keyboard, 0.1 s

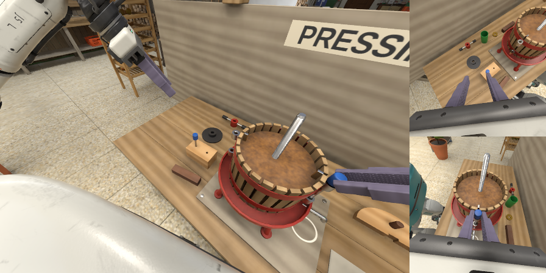R 273 254 119, -53 72 44, 64 0 77, 21. L -114 206 400, 46 87 19, 37 0 -93, 50. Base. Camera 526, 0 73 68, 100 0 0

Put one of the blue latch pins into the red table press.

R> x20
